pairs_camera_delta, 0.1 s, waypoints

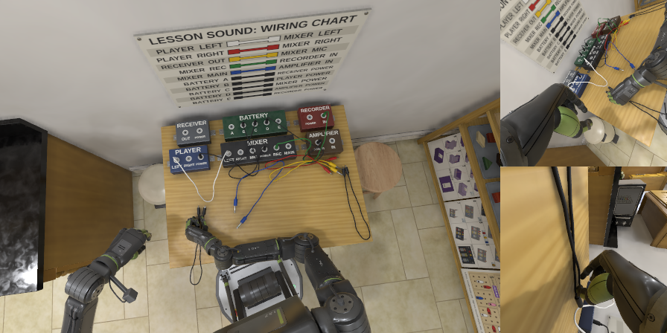R -214 213 1114, -9 -63 77, -100 6 -6, 5, tips 13 32 124, 16 61 125, 7 44 74, -10 40 66, -22 39 60. L -328 240 860, 0 22 98, -46 86 -20, 6, tips 15 -32 124, 15 -62 125, 7 -44 74, -10 -41 66, -21 -39 60. Base. Camera 1965, 0 -21 -98

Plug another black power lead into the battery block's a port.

R: position x=+1 y=+0 z=+3 rotation rx=-0.3 ry=-0.1 rz=-0.1 grip=-5 thumb thumb_x=+2 thumb_y=+4 thumb_z=+0 index index_x=+0 index_y=-4 index_z=+0 middle middle_x=+0 middle_y=+0 middle_z=+0 ring ring_x=+0 ring_y=+0 ring_z=+0 little little_x=+0 little_y=+0 little_z=+0 | L: position x=+0 y=+0 z=+0 rotation rx=+0.0 ry=-0.2 rz=+0.3 grip=+1 thumb thumb_x=+0 thumb_y=+0 thumb_z=+0 index index_x=+0 index_y=+0 index_z=+0 middle middle_x=+0 middle_y=+0 middle_z=+0 ring ring_x=+0 ring_y=+0 ring_z=+0 little little_x=+0 little_y=+0 little_z=+0 | base forward=+0 left=+0 turn_left=+0.0
